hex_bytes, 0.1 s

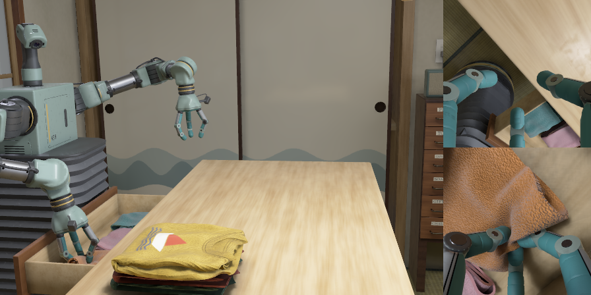R -385 567 1330, 26 97 -5, -96 26 12, 7, tips 0 -16 145, 6 5 142, -10 4 143. L -119 342 1922, 8 100 -2, 93 -9 -34, 52, tips 0 34 146, 29 -17 147, -29 -17 147. Base. Camera 1290, -1 20 98, 100 3 0

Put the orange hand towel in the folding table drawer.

7FF8067FE7FA80C7FEBB080077A82189785582876A85B82E800800800800800800A26800800800800800800800800800800800800
